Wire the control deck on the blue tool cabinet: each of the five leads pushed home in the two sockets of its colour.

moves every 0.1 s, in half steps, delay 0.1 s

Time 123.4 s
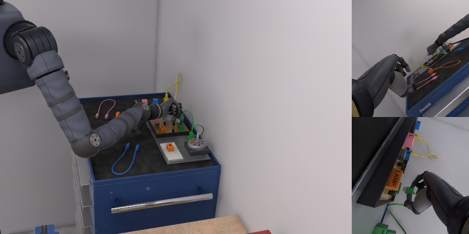C526 R520691635592538507497489599007t519532606i518562609m506545562r490543555l477542550e439669538 L392677670574567497433574503008t517470606i518436608m506457574r490460566l479461560e266660650

hold
R503504499491490500500
R503508499485480499500
R504508497489486499500t500510496i503487492m500500501
R501506498t499509497i502488493
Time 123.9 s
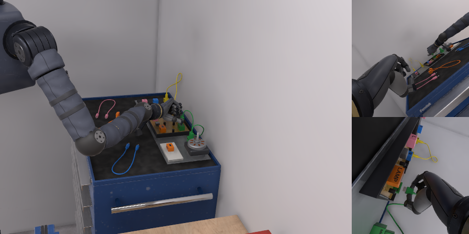C526 R520692635592538511490495599007t519532606i518562609m506545562r490543556l477542550e445665535 L392677670574567497433574503008t517470606i518436608m506457574r490460566l479461560e266660650

R498504499
hold
Rt501509496
hold
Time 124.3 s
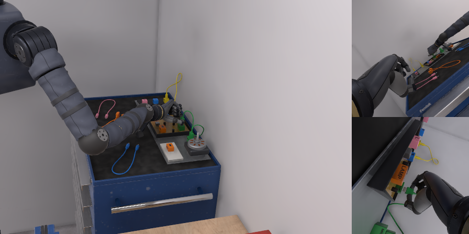C526 R520693635592538513488496599007t518531606i518561609m506545563r490543556l477542550e446664534 L392677670574567497433574503008t517470606i518436608m506457574r490460566l479461560e266660650

hold
hold
R500502500502500501500
R499504502504502502500
